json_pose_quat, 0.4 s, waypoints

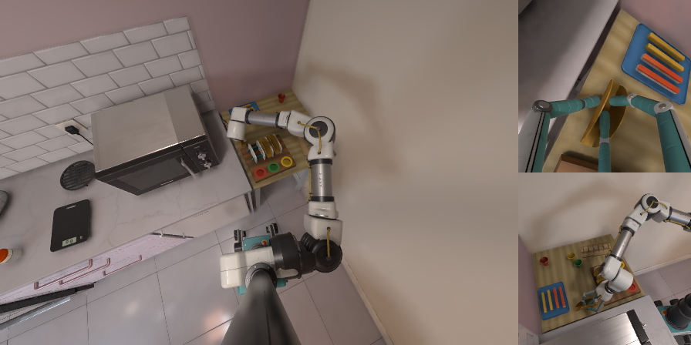R 722 17 934, 54 1 -84, 19 -98 10, 16, tips 0 -14 200, 13 8 199, -13 7 200. Base. Camera 91 -14 1815, 38 -6 -92, -16 -99 0
{"arm": {"position": [0.722, 0.017, 0.934], "rotation": [0.023, 0.954, 0.105, 0.281], "gripper": 0.016, "thumb": [0.000, -0.014, 0.200], "index": [0.013, 0.008, 0.199], "middle": [-0.013, 0.007, 0.200]}, "base": [0.000, 0.000, 0.000]}

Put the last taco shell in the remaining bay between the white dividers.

{"arm": {"position": [0.721, 0.017, 0.931], "gripper": 0.000, "thumb": [0.000, -0.004, 0.200], "index": [0.006, 0.004, 0.199], "middle": [-0.004, 0.002, 0.200]}, "base": [0.000, -0.001, 0.000]}
